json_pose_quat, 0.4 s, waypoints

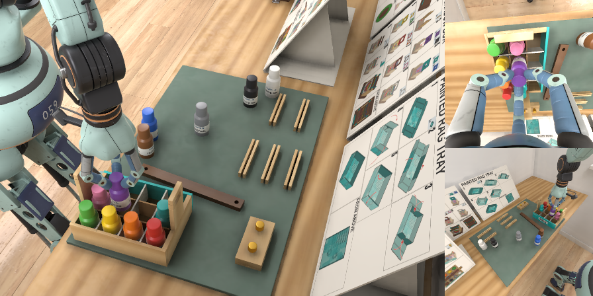R 352 -251 139, 0 0 -100, 61 79 0, 20, tips 0 -18 146, 16 9 146, -16 9 146. Base. Camera 676 -772 821, -17 68 -72, 97 26 2
{"arm": {"position": [0.352, -0.251, 0.139], "rotation": [0.003, 0.324, 0.946, -0.001], "gripper": 0.020, "thumb": [0.000, -0.018, 0.146], "index": [0.016, 0.009, 0.146], "middle": [-0.016, 0.009, 0.146]}, "base": [0.000, 0.000, 0.000]}

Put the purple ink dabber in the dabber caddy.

{"arm": {"position": [0.352, -0.251, 0.097], "gripper": 0.005, "thumb": [0.000, -0.010, 0.143], "index": [0.005, 0.003, 0.141], "middle": [-0.004, 0.003, 0.140]}}
